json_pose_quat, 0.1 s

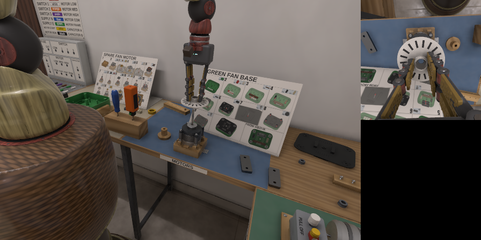R 392 -330 230, 0 0 -100, 11 99 0, 26. Base. Camera -242 -489 484, 83 28 -48, 33 -94 3
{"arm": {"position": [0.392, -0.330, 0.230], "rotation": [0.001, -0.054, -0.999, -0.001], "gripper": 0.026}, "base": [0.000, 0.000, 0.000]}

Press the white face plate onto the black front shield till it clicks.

{"arm": {"position": [0.387, -0.329, 0.222], "rotation": [0.001, -0.054, -0.999, -0.002], "gripper": 0.017}}
